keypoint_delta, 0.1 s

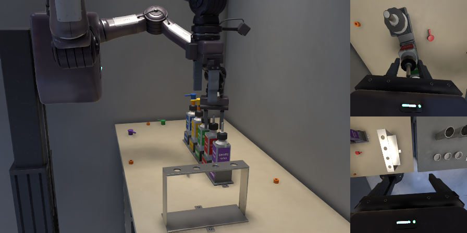R 71 184 808, 0 100 0, 22 0 -98, 110. L 157 444 1318, 0 100 0, -99 0 13, 48. Base. Camera 634, 0 29 96, 100 -1 0

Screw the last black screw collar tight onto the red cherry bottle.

R500500500501500500501500500 L501500500502500468496500531 B500500500
